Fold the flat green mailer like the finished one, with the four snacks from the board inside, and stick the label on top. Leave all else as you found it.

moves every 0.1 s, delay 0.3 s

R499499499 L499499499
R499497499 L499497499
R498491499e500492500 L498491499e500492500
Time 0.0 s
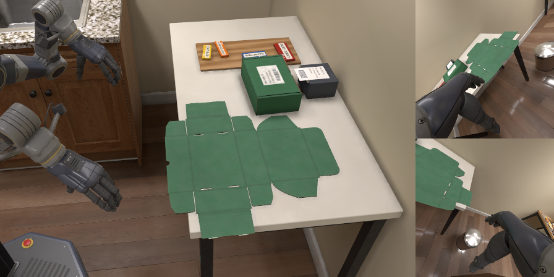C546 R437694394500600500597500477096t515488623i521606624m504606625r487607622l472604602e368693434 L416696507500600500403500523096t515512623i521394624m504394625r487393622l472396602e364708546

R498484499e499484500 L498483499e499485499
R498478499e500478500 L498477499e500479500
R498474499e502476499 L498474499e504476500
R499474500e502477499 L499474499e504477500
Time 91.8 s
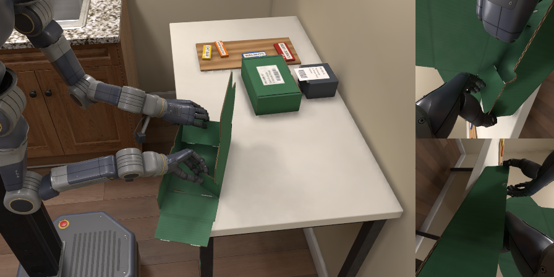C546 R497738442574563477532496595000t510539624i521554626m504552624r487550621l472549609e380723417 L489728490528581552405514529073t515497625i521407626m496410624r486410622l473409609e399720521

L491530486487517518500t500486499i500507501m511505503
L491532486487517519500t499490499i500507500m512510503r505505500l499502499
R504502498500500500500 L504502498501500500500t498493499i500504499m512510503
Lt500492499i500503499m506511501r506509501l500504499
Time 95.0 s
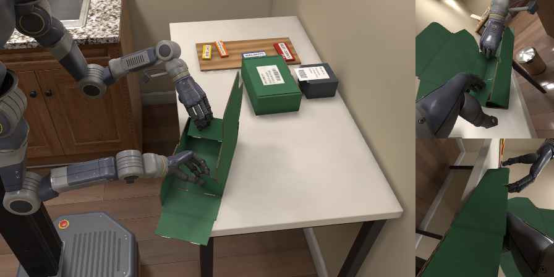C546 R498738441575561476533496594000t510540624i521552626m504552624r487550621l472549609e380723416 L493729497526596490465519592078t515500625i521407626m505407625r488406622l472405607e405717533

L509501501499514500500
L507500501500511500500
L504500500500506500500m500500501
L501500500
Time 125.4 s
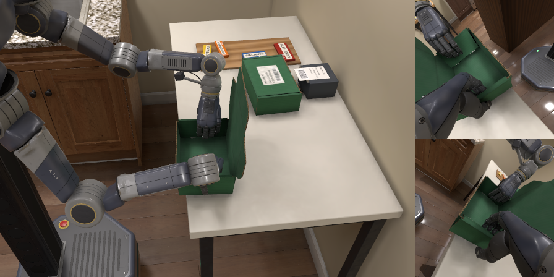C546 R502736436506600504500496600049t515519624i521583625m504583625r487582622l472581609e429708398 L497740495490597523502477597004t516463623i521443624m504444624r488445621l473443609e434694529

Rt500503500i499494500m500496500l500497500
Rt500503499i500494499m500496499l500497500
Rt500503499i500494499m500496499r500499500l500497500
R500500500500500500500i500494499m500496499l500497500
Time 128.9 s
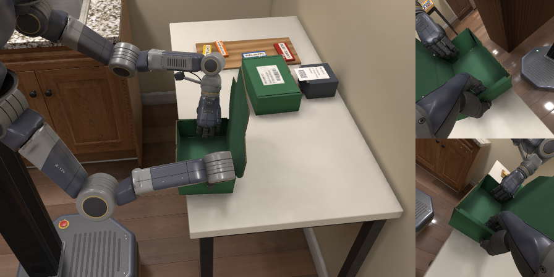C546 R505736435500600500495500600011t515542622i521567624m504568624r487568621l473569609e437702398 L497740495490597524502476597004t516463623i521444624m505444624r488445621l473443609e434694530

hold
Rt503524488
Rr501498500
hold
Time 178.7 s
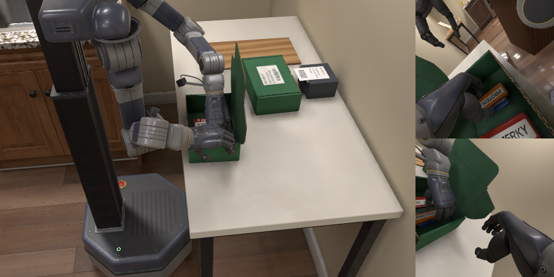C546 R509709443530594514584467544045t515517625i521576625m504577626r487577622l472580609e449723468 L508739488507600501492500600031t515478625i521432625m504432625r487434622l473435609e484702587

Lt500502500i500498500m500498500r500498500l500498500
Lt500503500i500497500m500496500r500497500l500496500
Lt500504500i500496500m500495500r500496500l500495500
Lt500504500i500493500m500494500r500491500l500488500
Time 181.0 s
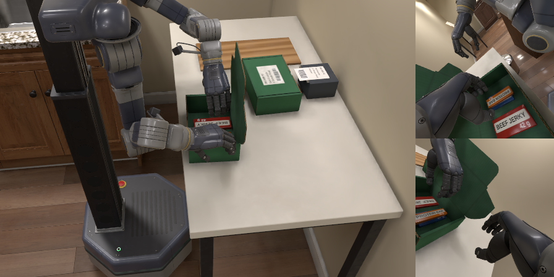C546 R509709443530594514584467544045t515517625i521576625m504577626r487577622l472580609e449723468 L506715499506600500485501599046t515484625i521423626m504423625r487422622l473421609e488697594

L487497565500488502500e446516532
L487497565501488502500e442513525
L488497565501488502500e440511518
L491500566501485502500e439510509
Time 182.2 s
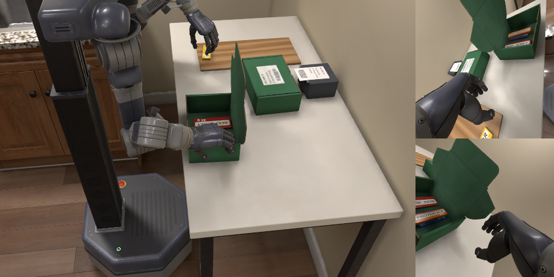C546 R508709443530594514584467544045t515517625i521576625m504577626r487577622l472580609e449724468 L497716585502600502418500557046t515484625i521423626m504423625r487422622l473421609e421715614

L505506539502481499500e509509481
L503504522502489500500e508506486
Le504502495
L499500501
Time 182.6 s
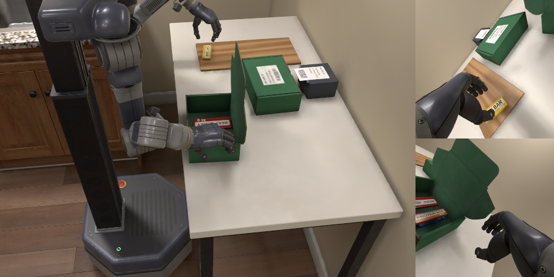C546 R509709443530594514584467544045t515517625i521576625m504577626r487577622l472580609e449723468 L501720611501600505401500516046t515484625i521423626m504423625r487422622l473421609e416717607

hold
L499501500t500502500i500497500m500497500r500498500l500497500
L499507500t500504500i500496500m500496500r500496500l500496500e503506484
L499515499t500503500e509512463
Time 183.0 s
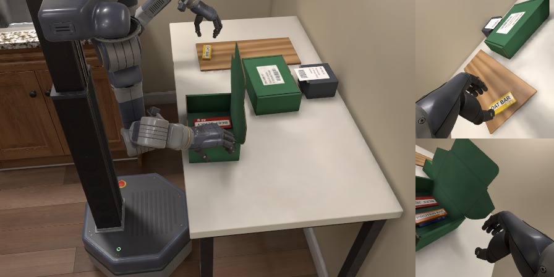C546 R509709443530594514584467544045t515517625i521576625m504577626r487577622l472580609e449723468 L501721617500600507400500506046t515484625i521423626m504423625r487422622l473421609e419719604

L499522499e521514438
L499528499500499500500e531509423
L499529498e528501432
L499525498e519497453
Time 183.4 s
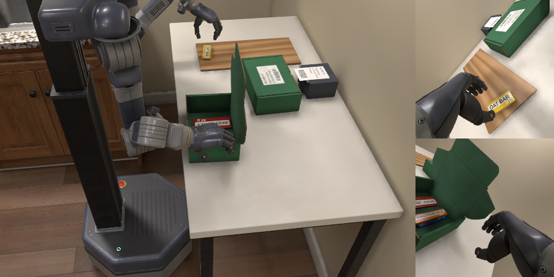C546 R509709443530594513584467544045t515517625i521576625m504577626r487577622l472580609e449723468 L501724617500600507400500506052t515487625i521420626m504420625r487419622l473417609e420721596

L498520499e509496472
L498515500e503497484
L499508501
L499503501
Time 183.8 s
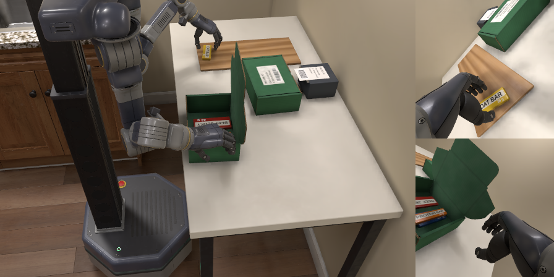C546 R509709443530594514584467544045t515517625i521576625m504577626r487577622l472580609e449723468 L501736616500600507400500505053t515487625i521419626m504419625r487419622l473417609e432723568

L499500500
hold
Lt500497500i500502500m500501500r500502500
Lt500494500i500505500m500505500r500505500l500504500
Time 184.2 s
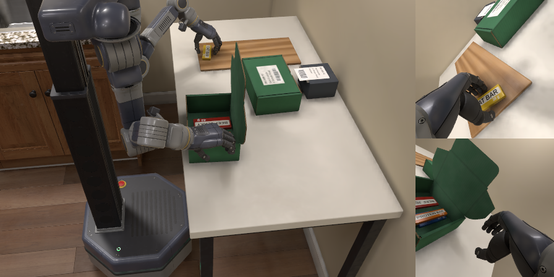C546 R508709443530594514584467544045t515517625i521576625m504577626r487577622l472580609e449723468 L501741616500600507400500505053t515487625i521419625m504419625r487419622l473417609e433722563

hold
Lt500495500i500505500m500505500r500505500l500504500
Lt500496500i500505500m500505500r500506500l500504500
Lt500496500i500505500m500505500r500506500l500504500
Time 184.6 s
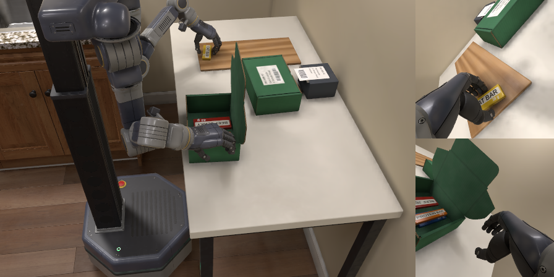C546 R509709443530594514584467544045t515517625i521576625m504577626r487577622l472580609e449723468 L501741616500600507400500505046t515483625i521422626m504422625r487422622l473419609e433722563

Lt500495500i500505500m500505500r500506500l500504500
Lt500495500i500506500m500505500r500506500l500504500
Lt500500499i500503500m500505500r500506499l500504500
Lt500495499m500499500r500502499l500507500
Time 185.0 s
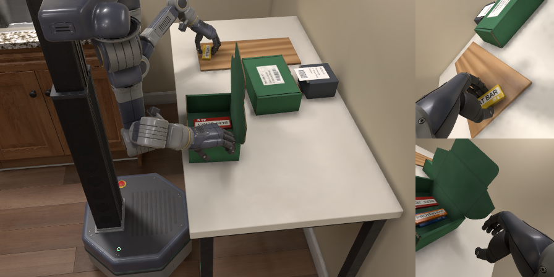C546 R509709443530594514584467544045t515517625i521576625m504577626r487577622l472580609e449723468 L501741616500600507400500505035t515478625i521428626m504428625r487429622l473424609e433722563

Lt500490498i500503499m500499500r500502499
Lr501500500
Lt500490498i500504499m500502499l500502500
Lt499491498i500505499r500501500
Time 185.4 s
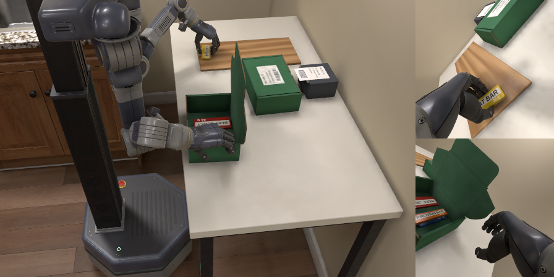C546 R509709443530594514584467544045t515517625i521576625m504577626r487577622l472580609e449723468 L501741616500600507400500505034t516479625i521431626m504430625r487432622l473431609e433722563

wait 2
L499491500
L499480500
L498466497500502500500
L497453492500505500500e484503565
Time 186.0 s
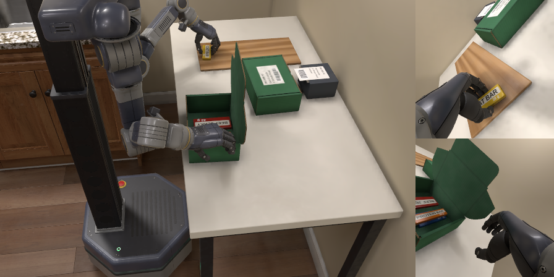C546 R509709443530594514584467544045t515517625i521576625m504577626r487577622l472580609e449723468 L501741616500600507400500505032t516477624i521430626m504430625r487431622l473433609e433722563

L494457473500514500500e492499551
L491469449499525499500e499499521
L486482436499531500500e500500501
L485488430500534500500e500501498
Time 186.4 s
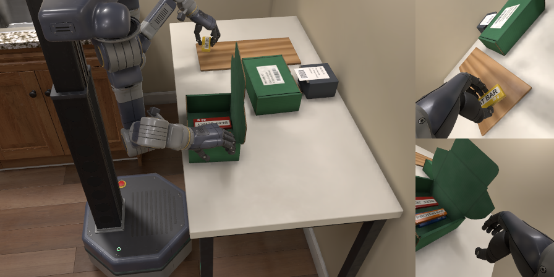C546 R509709443530594514584467544045t515517625i521576625m504577626r487577622l472580609e449723468 L500727615500600507400499508032t516477624i521430626m504430625r487431622l473433609e427724582

L486490429500536500500
L486491430499536500500
L491493432499533500500e516492543
L497495432499529500500e537480566
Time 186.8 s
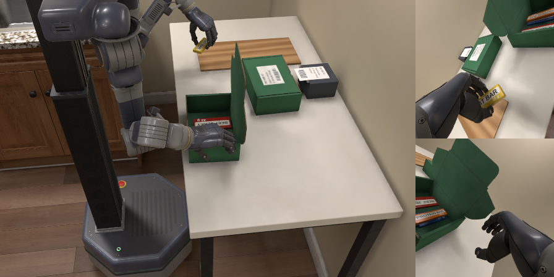C546 R509709443530594514584467544045t515517625i521576625m504577626r487577622l472580609e449723468 L496717589504600507413500550032t515477624i521430626m504430625r487431622l473433609e427723587

L505498434499524500500e560468568
L513500437498519500500e573466541
L518501437498517500500e572473505
L520501434498517500500e567478481
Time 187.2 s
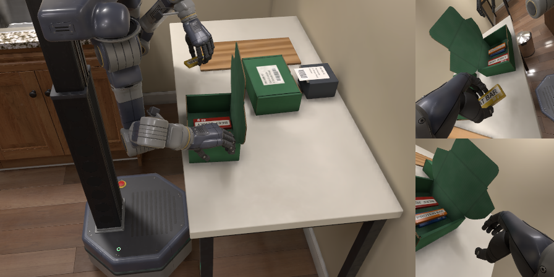C546 R508709443530594514584467544045t515517625i521576625m504577626r487577622l472580609e449723468 L493714558506600505448499585032t515477624i521430626m504430625r487431622l473434609e436719607

L520503433498517499500e557480469
L519510438498515499500e543484466
L515519452499512499500
L509530473499507499500
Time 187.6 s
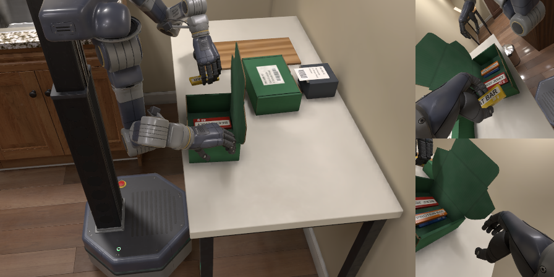C546 R509709443530594513584467544045t515517625i521576625m504577626r487577622l472580609e449723468 L500714531506600503474499596032t515477624i521430626m504430625r487431622l473434609e468706613

L504537490
L501539498
L500535501
L500528501
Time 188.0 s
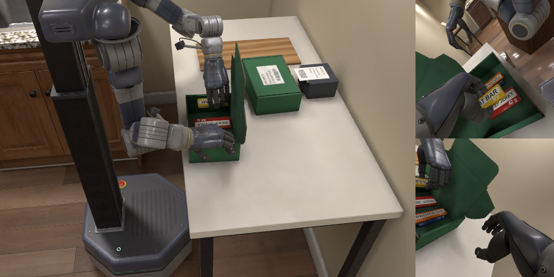C546 R509709442530594514584467544045t515517625i521576625m504577626r487577622l472580609e449723468 L507722510506600502492499600032t515477624i521430626m504430625r487431622l473434609e481702602

L500519500
L499508500
hold
hold
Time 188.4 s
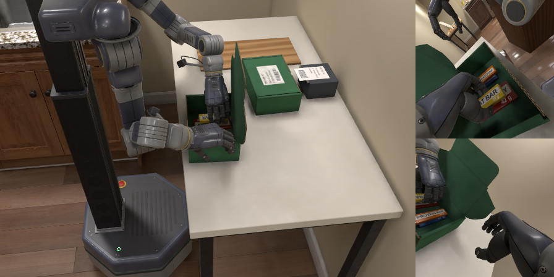C546 R508709443530594514584467544045t515517625i521576625m504577626r487577622l472580609e449723468 L507737509507600501492500600032t515477624i521430626m504430625r487431622l473434609e473708602

Lt499495499i500503499m500501500
Lt500499500i500501500m500501500r500501500
Lt500501500i500499500m500499500r500499500l500499500
Lt500502500i500497500m500497500r500497500l500497500
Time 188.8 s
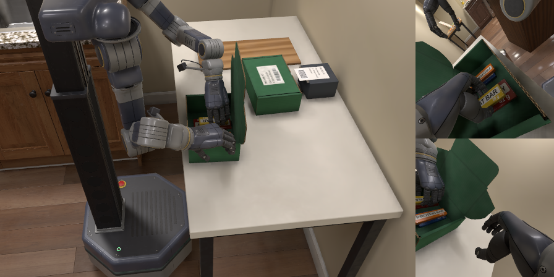C546 R509709443530594514584467544045t515517625i521576625m504577626r487577622l472580609e449723468 L507739509507600501492500600032t515477624i521430626m504430625r487431622l473434609e472709602

Lt500503500i500496500m500496500r500495500l500495500
Lt500506500i500493500m500493500r500491500l500491500
Lm500495500l500488500
Li500497500l500491500
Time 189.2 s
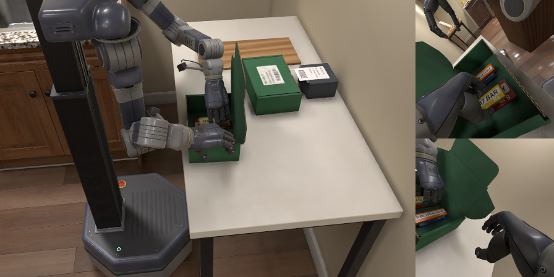C546 R509709443530594514584467544045t515517625i521576625m504577626r487577622l472580609e449723468 L507739509507600501492500600037t515479624i521428626m504428625r487429622l473432609e472709602

Lr500499499
hold
hold
hold
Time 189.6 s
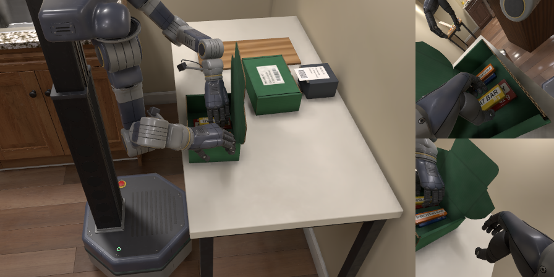C546 R509709443530594514584467544045t515517625i521576625m504577626r487577622l472580609e449723468 L507739509507600501492500600048t515485624i521422626m504422625r487421622l473419610e472709602

L499496501
L499488501
L499477501e512490501
L499466501e519485501
L499459500
L499457500
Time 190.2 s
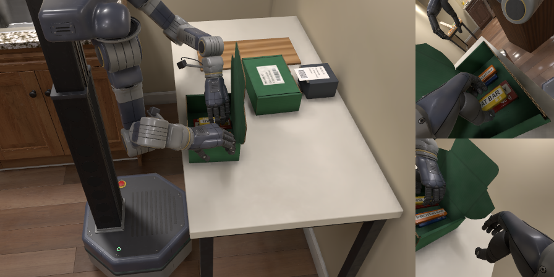C546 R509709443530594514584467544045t515517625i521576625m504577626r487577622l472580609e449723468 L507736509507600501492500600048t515485624i521422626m504422625r487421621l473419610e473708602

L499463501
L498480501
hold
hold
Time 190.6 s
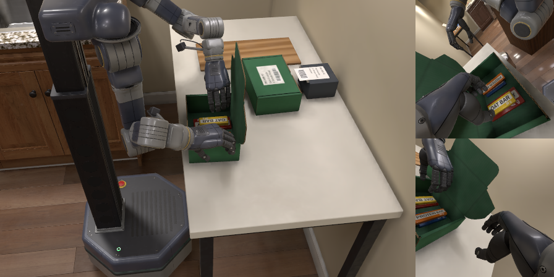C546 R509709443530594514584467544045t515517625i521576625m504577626r487577622l472580609e449723468 L507718509507600501492500600048t515485624i521422626m504422625r487421621l473419610e482701601

hold
B496496500
B487489500
B477480500
B468472500
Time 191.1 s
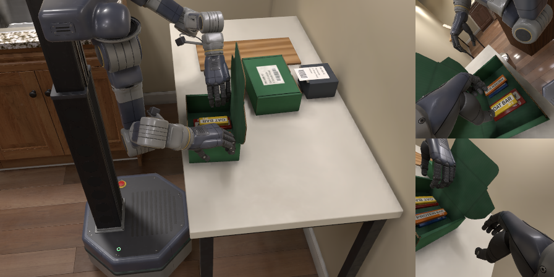C546 R509709443530594514584467544045t515517625i521576625m504577626r487577622l472580609e449723468 L507715509507600501492500600048t515485624i521422626m504422625r487421621l473419610e484699600

B461465500
B456461500
B455460501
B456461501
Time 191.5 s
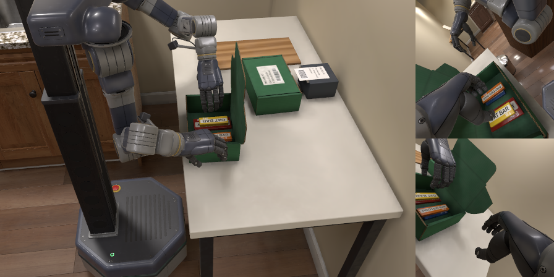C546 R501709435530594513584467544045t515517625i521576625m504577626r487577622l472580609e441723459 L499716501507600500492500600048t515485624i521422626m504422625r487421621l473419610e476699592

B459463500
B464467500
B471474500
B479482500
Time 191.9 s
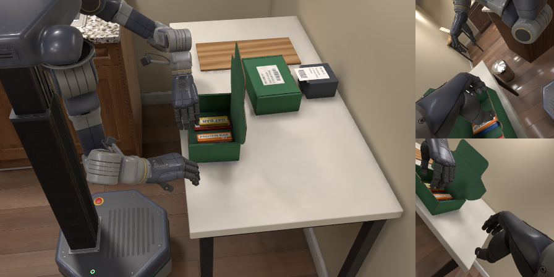C546 R483709414530594514584467544045t515517625i521576625m504577626r487577622l472580609e424723440 L481715480507600501491500600048t515485624i521422626m504422625r487421621l473419610e458699572

L501500503 B489491500
hold
hold
hold
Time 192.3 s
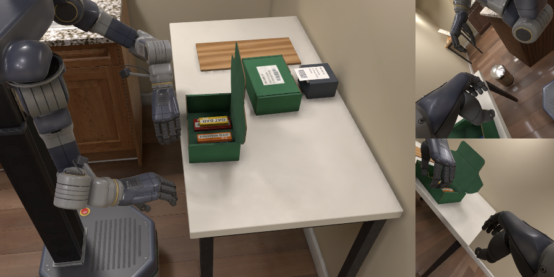C546 R471709400530594514584467544045t515517625i521576625m504577626r487577622l472580609e412723426 L469715466507600501491500600048t515485624i521422626m504422625r487421621l473419610e446699558

hold
hold
hold
hold
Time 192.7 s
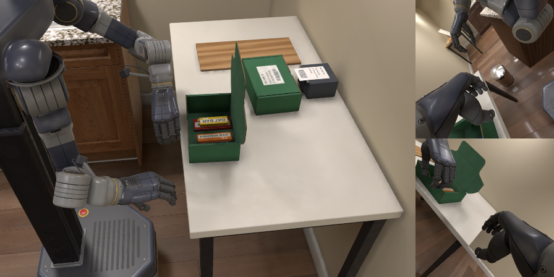C546 R472709401530594513584467544045t515517625i521576625m504577626r487577622l472580609e412723426 L470716467507600500491500600048t515485624i521422626m504422625r487421621l473419610e446699558

hold
R502499503i500501500 L500500502500499500500t500498500i500501500m500501500r500501500l500499500
R511499507504501502500t500491500i500509500m500509500r500509500l500508500 L502500506500492500500t500494500i500506500m500505500r500505500l500507500
R523499513509502505500t500483500i500517500m500517500r500516500l501512499 L504500512499484500500l500509500
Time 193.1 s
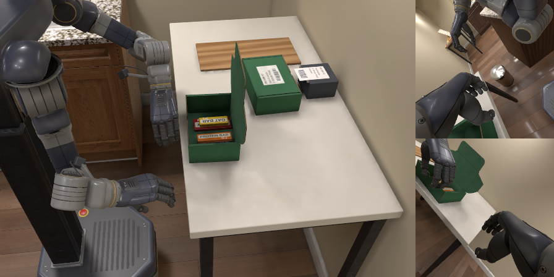C546 R471709400530594514584467544045t515517625i521576625m504577626r487577622l472580609e412723425 L469715466507600501492500600048t515485624i521422626m504422625r487421621l473419610e446699557

R538500522515502508500t500476499i500523500m500524499r500519500l501516496 L508500519499475501500t500495500i500506500m500505500r500505500
R550500528519503511500t500479498i500521498m500521499r500519500l500514495 L512501524499467501500t500496500i500504500m500505500r500505500
R555500531520503512500i500512498 L513501526499464501500t500497499m500501499
R555500531520503511500r500507500l500505498 L513501526499464501500t500487497i500508498m500503499
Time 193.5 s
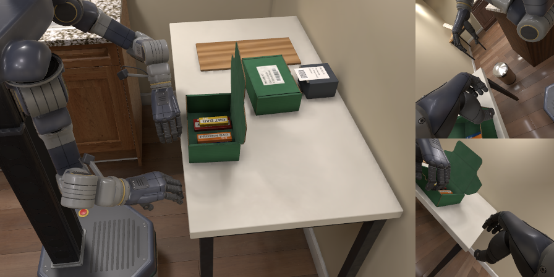C546 R476709403527594520585467540061t515509625i521585626m504585626r487586622l472587609e413723424 L470716468507600501479500598039t515480625i521427626m504426625r487425621l473425610e444701559

R555501531520504511500r500504500l500504498 L513501526499463501500t500497500i500502500m500501500
R555501531520504511500 L513501526499463501500t500492499i500505499m500503500e491507497
R555501531520504511500l499502499 L512501526499464501500t499505502i500496501m500500501e495505496
R555501532521504511500 L512502526499464501500e498504493
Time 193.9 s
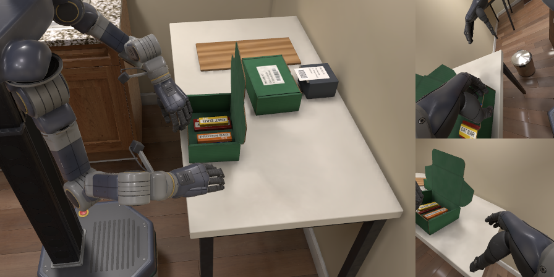C546 R499709417511588546592474528096t515488623i521605624m504606625r487604622l472601604e422721418 L476716479504600502433501574029t516474624i521432625m504429625r487430621l473428610e436707560

R555502532521504511500 L512506525499464501500e498504492
R554502531520505511500 L512511524499467501500e497505493
R551502532519505511500 L507520516500479501500e489508496
R544502534517504509500 L502528507500490500500e482510499
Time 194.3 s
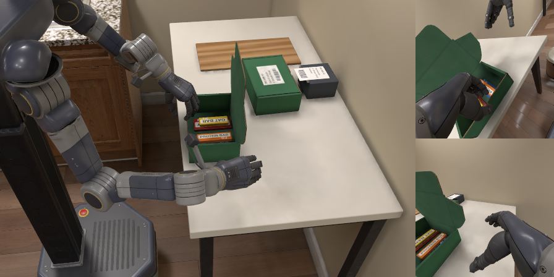C546 R523710432499571571597485517096t515488623i521606624m504606625r487607622l472604602e436716415 L482717491501600501404501527027t515473624i521432625m504431625r487430621l473428610e432710558

R528503535512503506500 L500525502
R512504534506502503500 L499518501
R502503527 L498509500
R498502519
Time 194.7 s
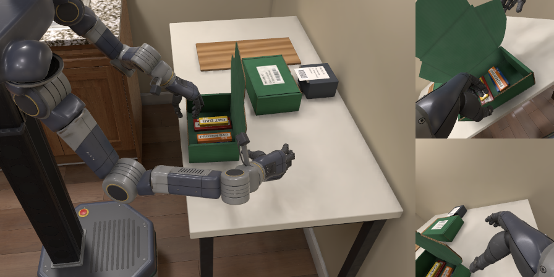C546 R545710447493547588600498509096t515488623i521606624m504606625r487607622l472604602e450708417 L486726498500600500400500493029t515475625i521431626m504431626r487430621l473428610e427713557

R498500510
hold
hold
hold
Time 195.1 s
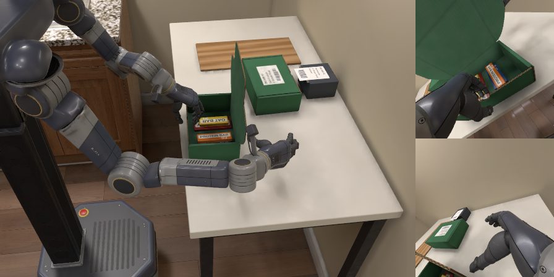C546 R548712459493543590600500508096t515488623i521606624m504606625r487607622l472604602e451709421 L486731498500600500400500492029t515475625i521431626m504431626r487430621l473428610e424715556

hold
hold
R498498500
hold
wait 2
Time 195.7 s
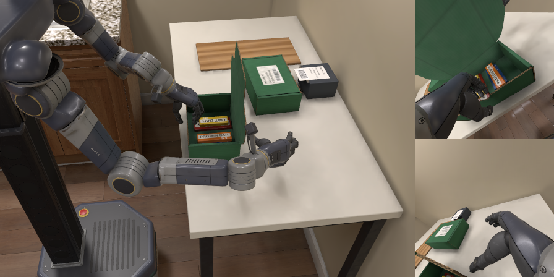C546 R548712460493543590600500508096t515488623i521606624m504606625r487607622l472604602e451709422 L486731498500600500400500492029t515475625i521431626m504431626r487430621l473428610e424715557

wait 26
Lt500498500i500502500m500501500
L498499500t500493500i500506500m500506500r500504500l500504500
R498499500
R497499499 L498499499t500494500i500506500m500506500r500505500l500505500
L498499499t500494500i500506500m500506500r500505500l500505500
R498499499 Lt500494500i500506500m500506500l500506500
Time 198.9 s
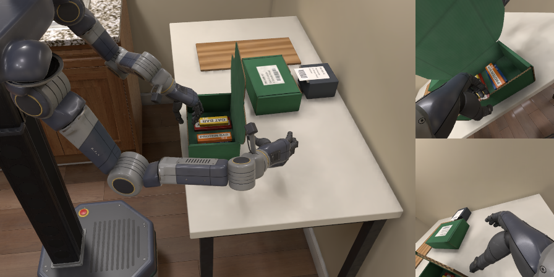C546 R548712459493543590600500508096t515488623i521606624m504606625r487607622l472604602e451709422 L486730498500600500400500492022t515471625i521434626m504434626r487432621l473430610e424715556

Lt500494500i500506500m500506500r500505500l500506500
R498499500 Lt500494500i500506500m500506500r500505500l500506500
Lt500494499i500507499m500506499r500505500l500506500
Lt500497499i500504499m500501499r500506500l500508500
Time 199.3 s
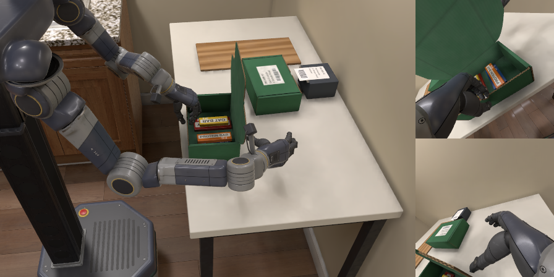C546 R548712459493543590600500508096t515488623i521606624m504606625r487607622l472604602e450709421 L485730497500600500400500492008t515464625i521441626m504441626r487438621l473436610e424715556

Lt502485494i499507497m500503498r500509500l500508499
Lt503473487i499513494m501507496
Lt505465481i498518491m501510495r501505498
Lr502507497l501502499
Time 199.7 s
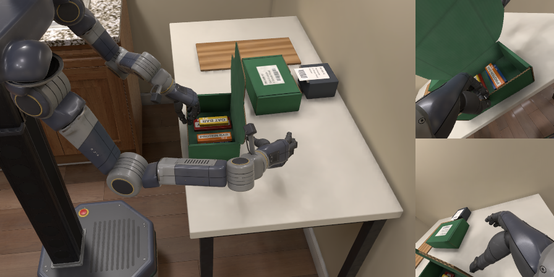C546 R547712459493543590600500508096t515488623i521606624m504606625r487607622l472604602e450709421 L486730497500600500400500492000t515461625i521446626m504445626r487445622l472445610e424715556

Lt504466482m500508496
L499502501r501505498
L499506500m500506497
L498509500
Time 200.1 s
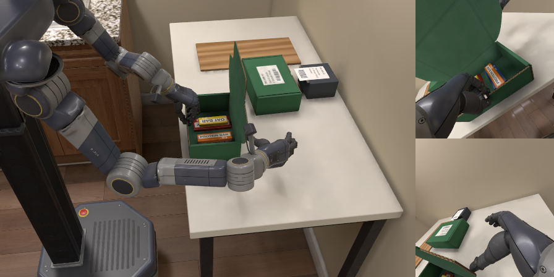C546 R547712459493542590600500508096t515488623i521606624m504606625r487607622l472604602e450709421 L486730497500600500400500493000t517459624i527448625m504447625r487448622l473448609e424715556

L498511500
Rt501500500 L498512500i493515493m501507496
hold
hold
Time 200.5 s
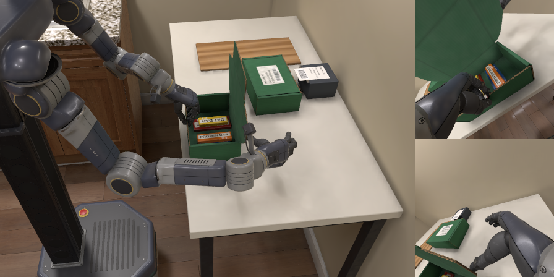C546 R547711459493543590600500508096t515488623i521606624m504606625r487607622l472604602e450709421 L486731497501600499400501492000t517459625i527448625m504448624r488448621l473448609e423715556

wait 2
R501500501
hold
R501500500
hold
R500500500
